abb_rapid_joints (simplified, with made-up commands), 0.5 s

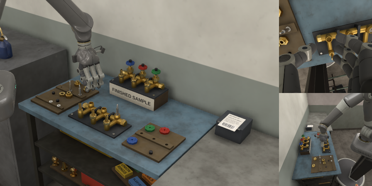R joints -58 28 -31 118 3 43 73, 472 232 144, 6 -7 -100, 42 -90 9, 42, tips 0 -34 176, 30 32 178, 0 32 178, -30 31 178. Torso joints 809. Base. Camera 324 -1283 917, 22 85 -48, 97 -24 2
MoveAbsJ [-58.5,28.2,-30.6,117.9,3.5,43.4,73.1], v10, fine, tool0;
g_MoveTo 42.5;
Set_thumb [0.0,-33.7,176.1];
Set_index [30.3,31.5,177.9];
Set_middle [0.0,32.0,178.1];
Set_ring [-30.3,31.4,177.9];
Set_torso [809.0];
Set_base [0.0,0.0,0.0];

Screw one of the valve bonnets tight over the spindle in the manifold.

MoveAbsJ [-67.4,32.6,-27.2,116.9,11.3,41.4,87.8], v300, fine, tool0;
g_MoveTo 43.2;
Set_thumb [0.0,-34.1,176.1];
Set_index [30.3,30.9,177.9];
Set_middle [0.0,32.5,178.1];
Set_ring [-30.3,30.8,177.9];
Set_base [-0.1,0.0,0.0];
